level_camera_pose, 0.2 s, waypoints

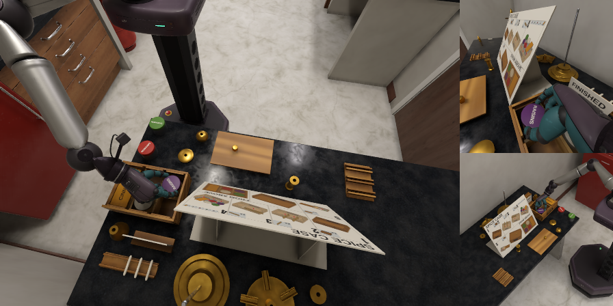R -187 626 201, 50 81 31, 56 -2 -83, 35, tips 16 13 125, 15 80 125, 6 45 63, -10 43 56, -22 42 51. Base. Camera 699, 0 90 45, 100 0 0
R453656300550581531556498417035t500500500i500500500m500500500r500500500l500500500 B500500500

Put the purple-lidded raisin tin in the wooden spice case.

R453658300550581531556498417020t501512499i501488499l501500500
